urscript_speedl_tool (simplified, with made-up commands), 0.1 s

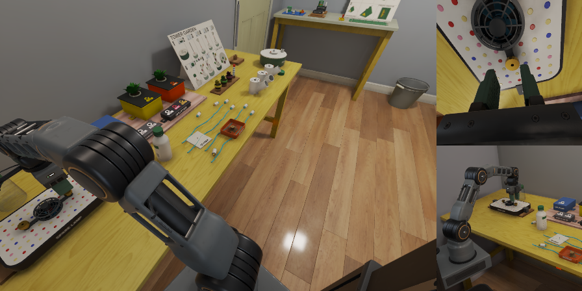R -467 492 344, 0 100 1, -79 0 62, 33. Base. Camera 588, 0 69 72, 100 0 0

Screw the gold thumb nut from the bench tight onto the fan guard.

speedl(in_tool([-0.038, -0.138, -0.129, 0.00, 0.00, 0.00]), a=5)
rq_move(164)
set_base([0.000, 0.000, 0.00])
